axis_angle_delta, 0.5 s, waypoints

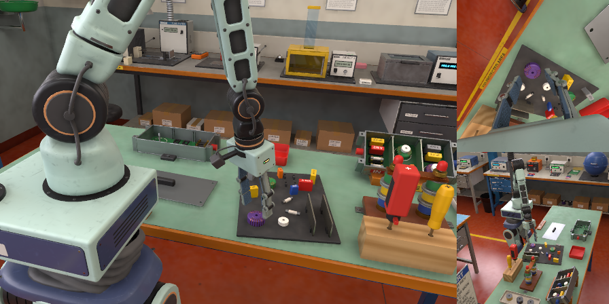R 263 -284 68, 17 -12 -98, 58 81 0, 60. Base. Camera -426 -371 555, 87 20 -45, 24 -97 3

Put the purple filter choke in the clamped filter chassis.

position: 0.0 -0.1 -2.6; rotation: 0.02 0.00 -1.00 2.3
base: 0.0 0.0 0.0
